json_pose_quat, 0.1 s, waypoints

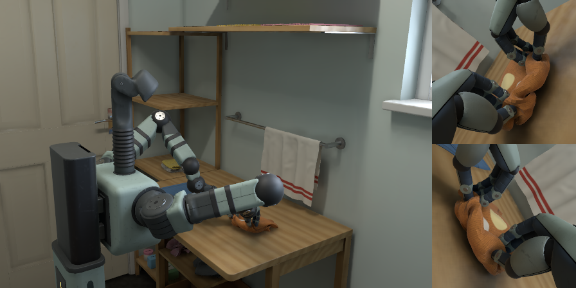R 515 -70 38, 24 15 -96, 79 55 28, 0, tips 14 39 101, 18 52 106, 3 51 106, -11 44 102. L 498 16 42, 27 -10 -96, -89 36 -29, 0, tips 14 -39 101, 18 -51 105, 2 -48 104, -10 -45 102. Base. Camera -437 -1176 726, 56 79 -25, 82 -58 1
{"right": {"position": [0.515, -0.070, 0.038], "rotation": [0.071, 0.457, 0.878, 0.125], "gripper": 0.000, "thumb": [0.014, 0.039, 0.101], "index": [0.018, 0.052, 0.106], "middle": [0.003, 0.051, 0.106], "ring": [-0.011, 0.044, 0.102]}, "left": {"position": [0.498, 0.016, 0.042], "rotation": [0.083, -0.555, 0.819, -0.120], "gripper": 0.000, "thumb": [0.014, -0.039, 0.101], "index": [0.018, -0.051, 0.105], "middle": [0.002, -0.048, 0.104], "ring": [-0.010, -0.045, 0.102]}, "base": [0.000, 0.000, 0.000]}

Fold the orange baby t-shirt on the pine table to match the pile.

{"right": {"position": [0.519, -0.071, 0.067], "rotation": [0.084, 0.468, 0.869, 0.139], "thumb": [0.018, 0.068, 0.082], "index": [0.016, 0.026, 0.094], "middle": [0.004, 0.036, 0.099]}, "left": {"position": [0.508, 0.018, 0.073], "rotation": [0.096, -0.571, 0.804, -0.136], "thumb": [0.018, -0.067, 0.082], "index": [0.016, -0.028, 0.094], "middle": [0.004, -0.039, 0.099]}}
